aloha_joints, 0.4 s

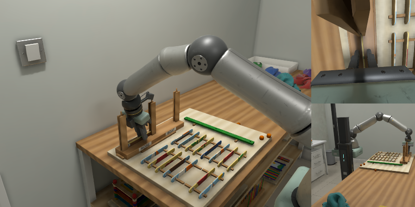R joints 72 55 -16 71 -3 57 -81, 78 -639 62, -27 0 -96, -2 100 0, 20. Torso joints 487. Base. Camera 667 26 593, -65 -64 -40, -70 72 -2
[1.262, 0.955, -0.277, 1.241, -0.054, 1.003, -1.418, 0.18, 0.487, 0.000, 0.000, 0.000]

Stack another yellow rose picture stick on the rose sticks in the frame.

[1.252, 0.800, -0.293, 1.402, -0.076, 0.992, -1.438, 0.18, 0.487, 0.000, 0.000, 0.000]
